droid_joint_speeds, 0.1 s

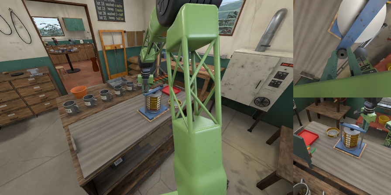R joints -5 21 107 0 52 -163, 742 60 261, 1 0 -100, -20 -98 0, 27. Torso joints 619. Base. Head -10 33. Camera 29 179 681, 83 -15 -55, -18 -98 0

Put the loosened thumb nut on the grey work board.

[-0.08, -0.04, -0.20, 0.00, 0.24, 0.08, 1.00, 0.000, 0.000, 0.000, 0.00, 0.00, 0.00]
